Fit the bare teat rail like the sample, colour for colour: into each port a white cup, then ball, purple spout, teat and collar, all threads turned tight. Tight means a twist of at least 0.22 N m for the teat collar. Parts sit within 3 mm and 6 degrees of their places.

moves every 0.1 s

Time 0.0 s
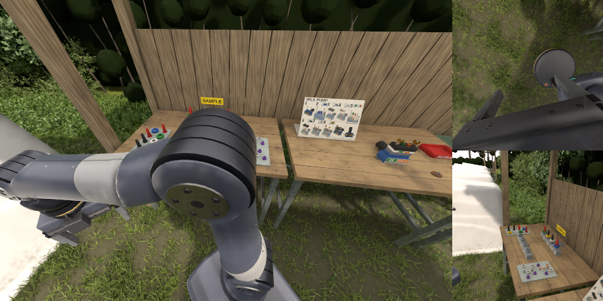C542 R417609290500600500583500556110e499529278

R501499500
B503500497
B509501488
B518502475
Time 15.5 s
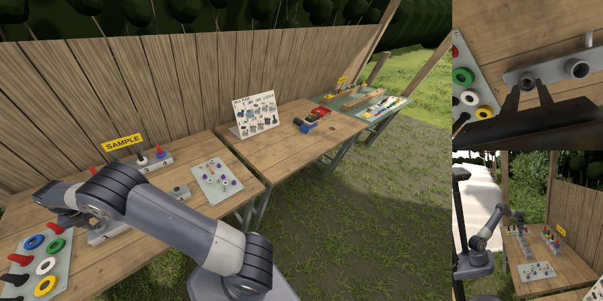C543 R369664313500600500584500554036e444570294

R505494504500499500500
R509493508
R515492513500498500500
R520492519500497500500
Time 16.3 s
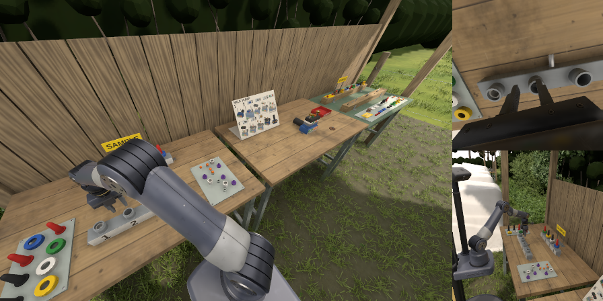C543 R387660332500600500578500563036e454561301

R539500538500494500500
R540502538500494500500
R539504539500494500500
R539505539501494500500
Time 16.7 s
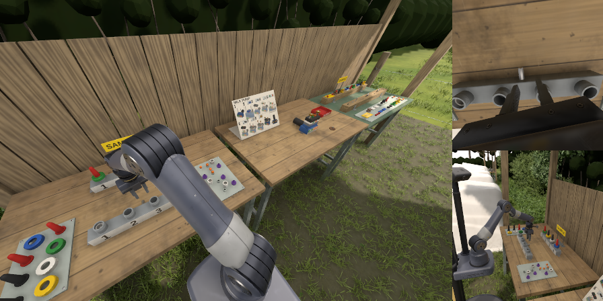C543 R404661349500600500572501570036e463557309

R539505539501494500500
R538506538500494500500
R538507538500494500500
R539507538500494499500
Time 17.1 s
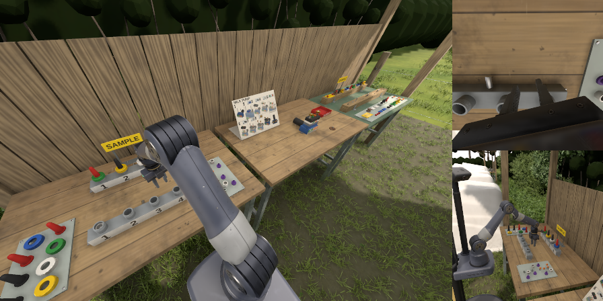C543 R420664366499600500565501576036e470557318

R539507538500494499500
R539508539501494500500
R538509538501494500500
R538509537500494500500
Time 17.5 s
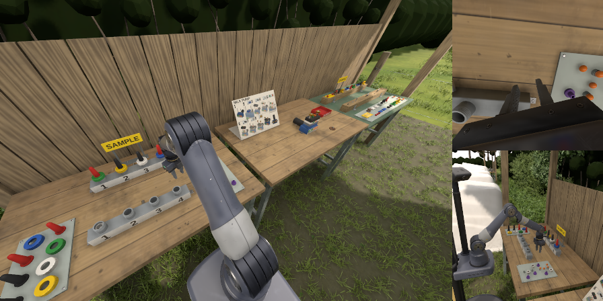C542 R436664384500600500557500582036e476555327

R537508537500495500500
R537508537501495500500
R534507534501495500500
R531506530500495500500
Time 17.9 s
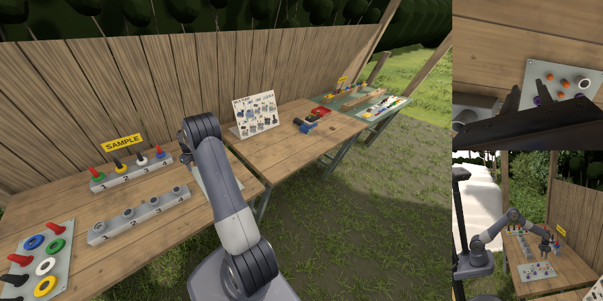C542 R452667399499600500551500586036e483560337

R525504524500496500500
R520503519501497500500
R515501514501498499500
R510500509500498499500
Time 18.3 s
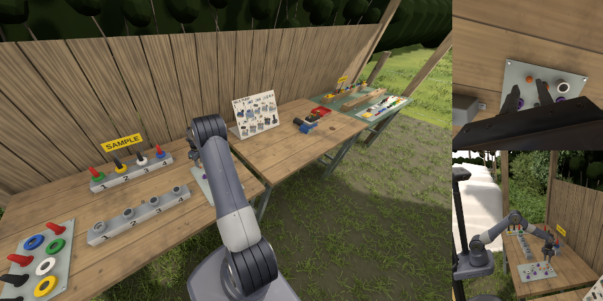C542 R459669408500600500547500588036e487563342

R505500504500499500500
hold
R501499499
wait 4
R500500498
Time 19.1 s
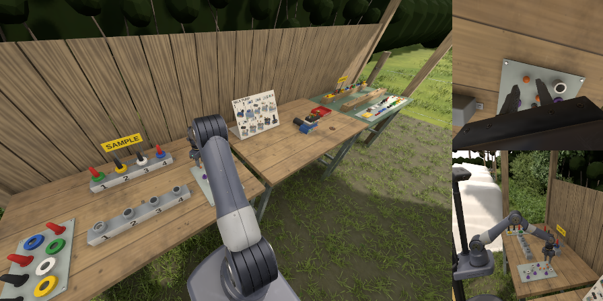C542 R460669408500600500546500589036e488564343

hold
R500499499
hold
hold
R500501499500500500492
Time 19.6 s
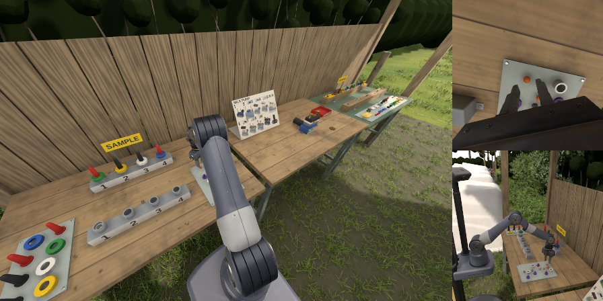C542 R460669408500600500546500589036e488564343

R500504499
R500508499
R499511499
R499512499
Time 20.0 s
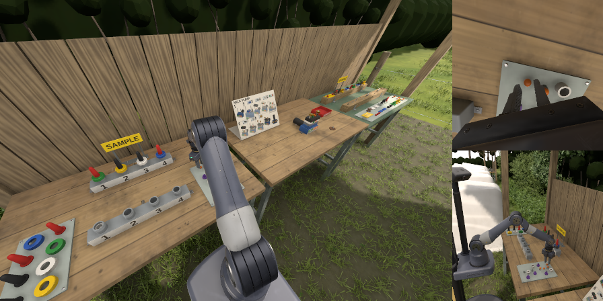C542 R459673408500600500546500589028e487566344

R500512499
R501510499
R501505500
R501501500
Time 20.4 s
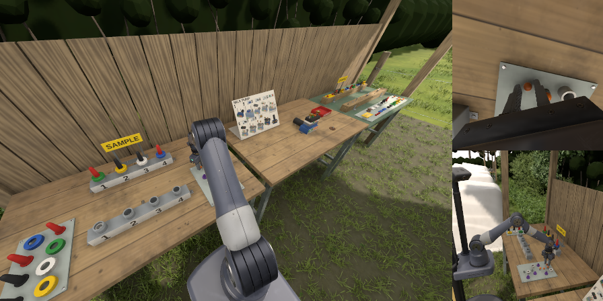C542 R459677408500600500546500589028e486568345

R501500499
hold
hold
R501499500500499500484
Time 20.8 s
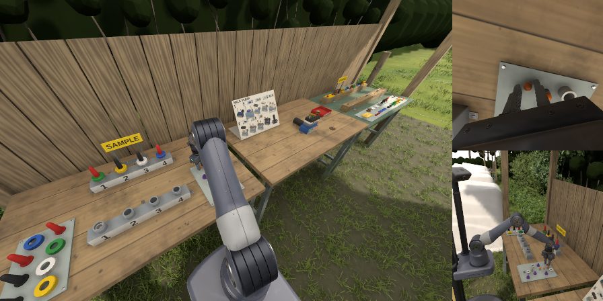C542 R459677408500600500546500589028e486568345

hold
hold
R500499499
R500496499
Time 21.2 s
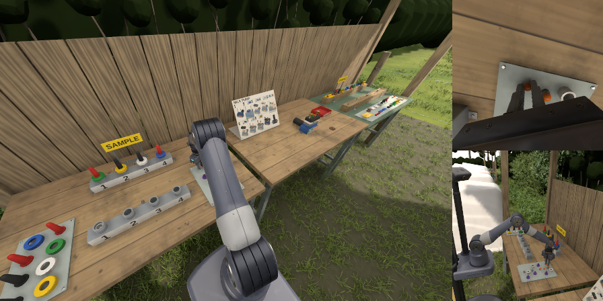C542 R459677408500600500545500589017e486568345

R500493498
R497489495500501500494
R492486490500502500500
R485485484500502500500
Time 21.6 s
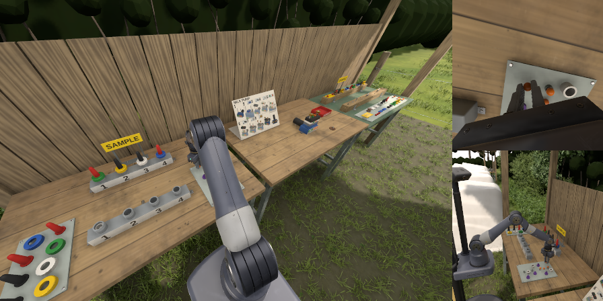C542 R457672405500600500547500588017e486565343

R479485479500503501500
R474485472500504500500
R470485468500505500500
R467486465500506500500
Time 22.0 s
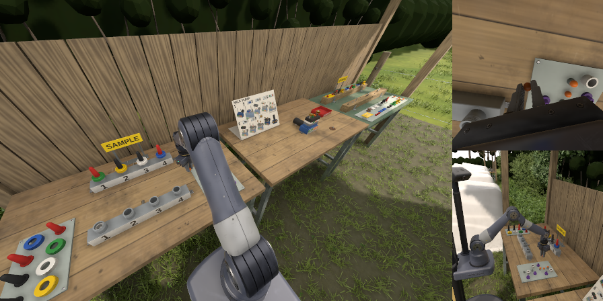C542 R444666393500600500553500585017e481559335

R466488463500506500500
R465488462500506500500
R465489462500506501500
R465490462500506501500
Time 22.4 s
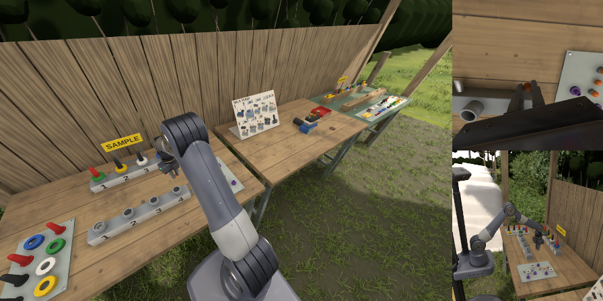C542 R429661376500600501561500580017e475554325

R464490462499506500500
R465491462499505500500
R465492463500505501500
R465492462500506501500
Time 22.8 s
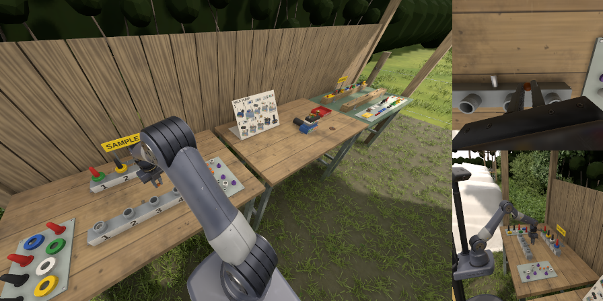C543 R413662359500600500567500574017e469556316

R465493463500506500500
R465494463500506500500
R464494462500506500500
R465494462500506501500
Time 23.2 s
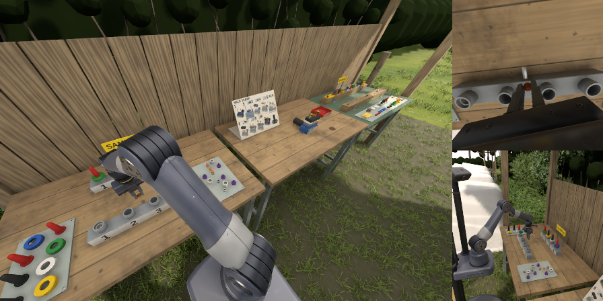C543 R397660342500600501574499567017e461557308

R465496463499506501500
R465497462499506500500
R465498463500506500500
R466499464500505501500
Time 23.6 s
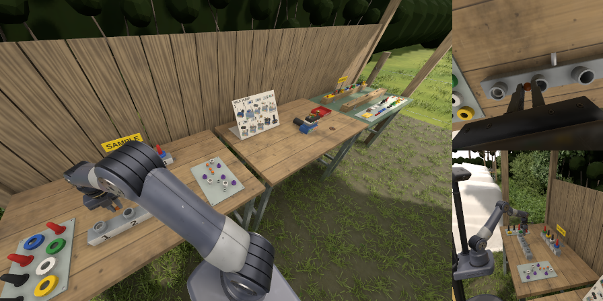C543 R381659326501600500580499560017e453562300

R469500467500505501500
R474503472500504501500
R479505477500503500500
R486507484500503500500
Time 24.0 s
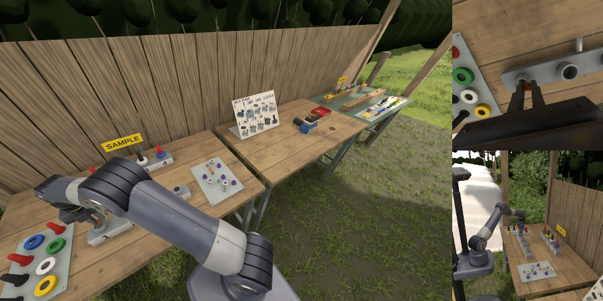C543 R370661315501600500583499556017e446568295

R492509490
R497509495
R499506499
R501503500
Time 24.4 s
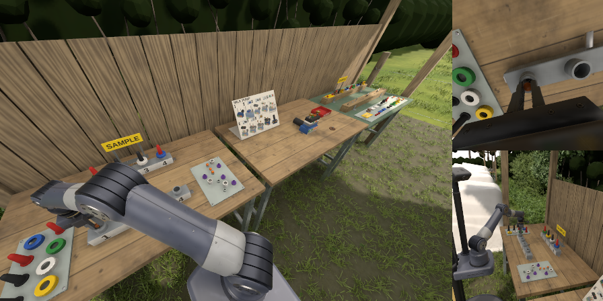C543 R368664313500600500584500555017e444571294

hold
hold
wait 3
R502499501
hold
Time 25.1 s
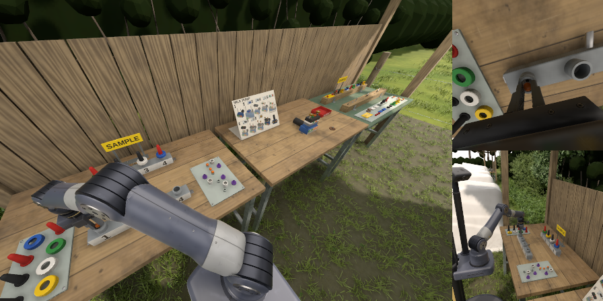C543 R369665313500600500584500555017e444571294

hold
hold
R501499500500500500510
hold
R502498500
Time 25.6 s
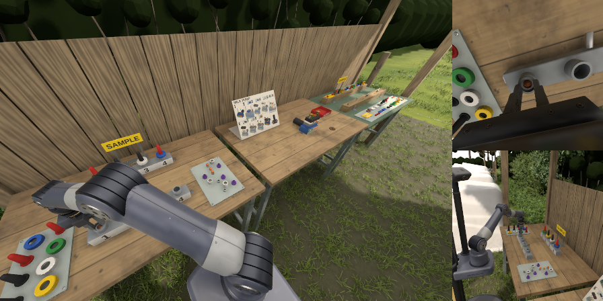C543 R369665313500600500584499555027e444571294

hold
hold
R502497501
R505494503
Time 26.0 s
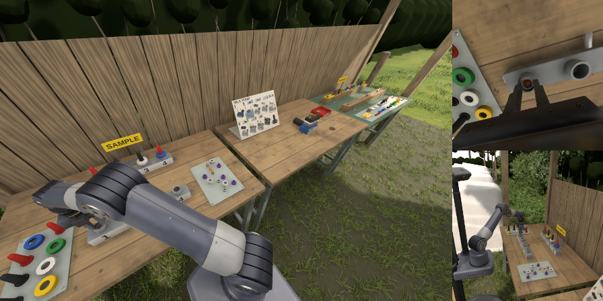C543 R369664313500600500584500555027e444571294

R509491506
R515490510
R520488514
R526488519
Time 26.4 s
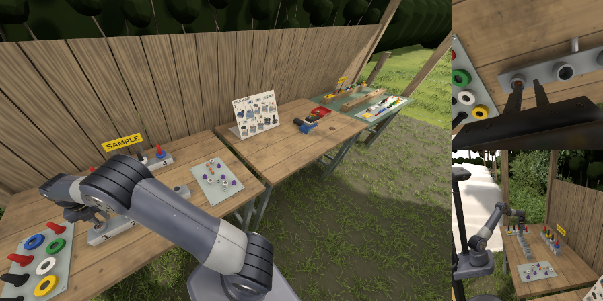C543 R375660318500600500584500555027e448565296

R532489524
R538490527
R541492530
R543495532
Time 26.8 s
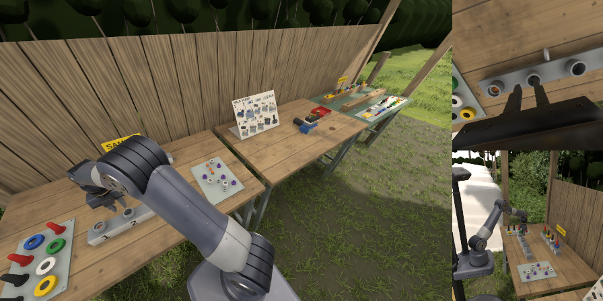C543 R390656329500600500584500555027e459557300

R544498532
R544500532
R543501532
R543503532500500500500
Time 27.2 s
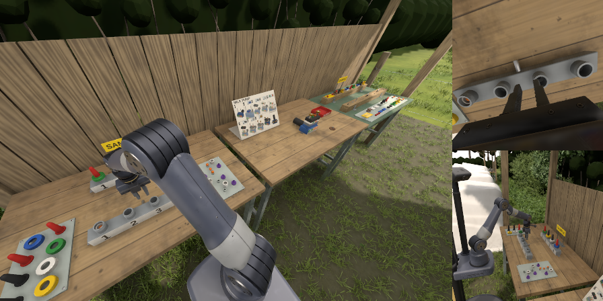C543 R409656344500600500584500555027e469551306

R543504532
R544505532
R543507532
R542508531
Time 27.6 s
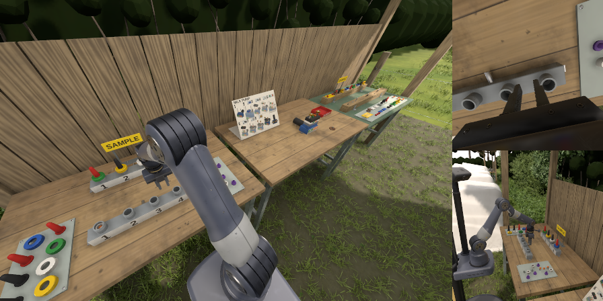C543 R427659358500600500584500555027e477549312

R542509531
R542510531
R542511531
R542513531
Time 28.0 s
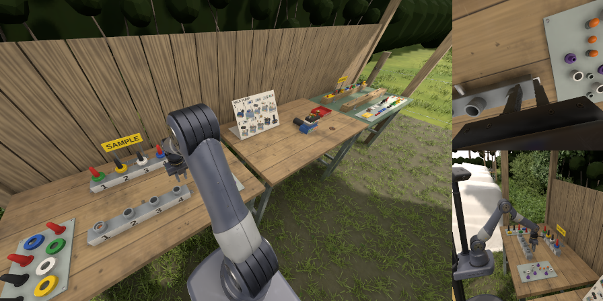C542 R445659372500600500584500555027e483546320

R540514530
R536513527
R531512523
R526511519
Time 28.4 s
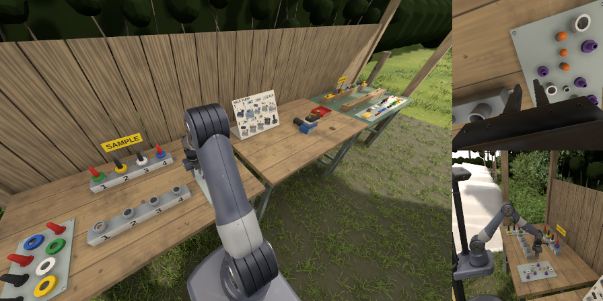C542 R461665385500600500584500555027e489549329

R521509514
R515507510
R509505507
R505502503
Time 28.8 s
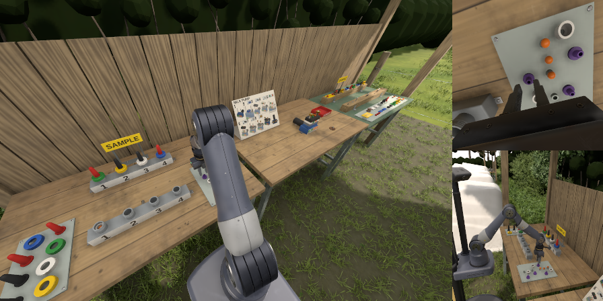C542 R467669390500600500584500555027e492552333

hold
R501499499
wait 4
R500500499
hold
hold
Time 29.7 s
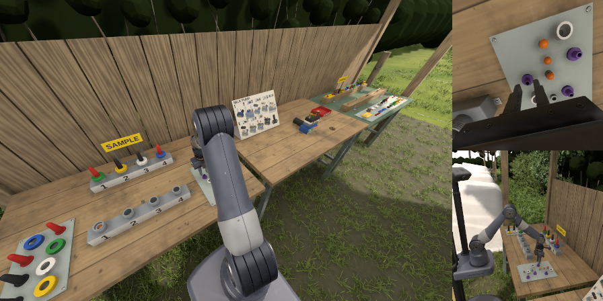C542 R467669390500600500584500555027e492552333

R500499499
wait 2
R501502499
R501506499
R501511500
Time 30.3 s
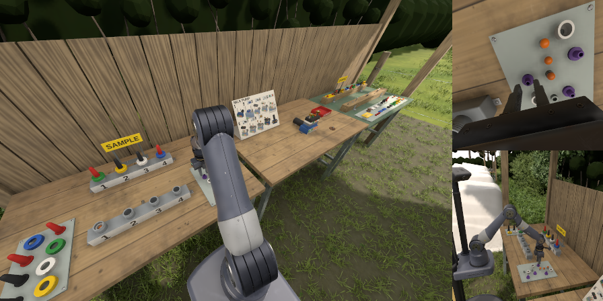C542 R467670390500600500584500555027e491553334

R501514500
R501513499
R501508499
hold
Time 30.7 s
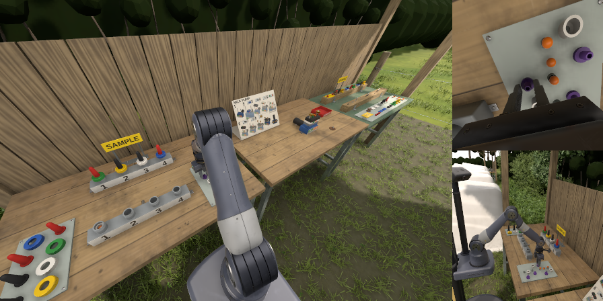C542 R468676390500600500584500555027e490555336

hold
hold
R500500499500500500482
hold
